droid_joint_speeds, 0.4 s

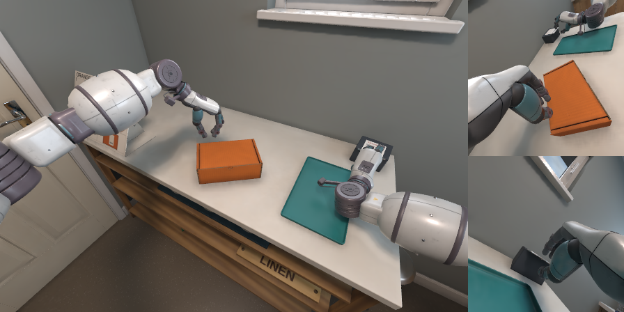R joints 58 65 -67 110 -33 -93 104, 709 -534 958, 56 -64 -53, 39 -36 85, 32, tips 21 32 153, 30 84 155, 6 84 154. L joints 95 34 -68 80 95 -68 -35, 815 66 1033, 0 0 -100, -26 96 0, 16, tips 21 -40 153, 30 -76 155, 6 -76 154. Torso joints 492. Base. Head -2 42. Camera 192 -4 1465, 75 -3 -67, -4 -100 0

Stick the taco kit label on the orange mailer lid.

[0.01, 0.00, 0.01, -0.04, 0.01, 0.03, 0.00, 0.76, 0.000, 0.010, 0.000, 0.001, -0.007, 0.000, 0.000, -0.005, 0.000, 0.00, 0.00, 0.00, 0.00, 0.00, 0.00, 0.00, 0.86, 0.000, 0.000, 0.000, 0.000, 0.000, 0.000, 0.000, 0.000, 0.000, 0.000, 0.000, 0.000, 0.000, 0.00, 0.00]
